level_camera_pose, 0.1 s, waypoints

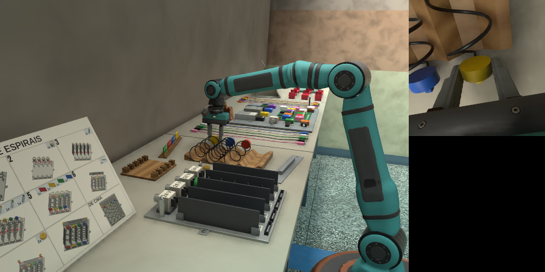R 59 459 1562, 0 100 0, -92 0 38, 39. Base. Camera 1348, 1 27 96, 100 -2 0
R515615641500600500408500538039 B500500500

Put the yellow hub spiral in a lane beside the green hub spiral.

R515611641500600500408500539028 B500499500
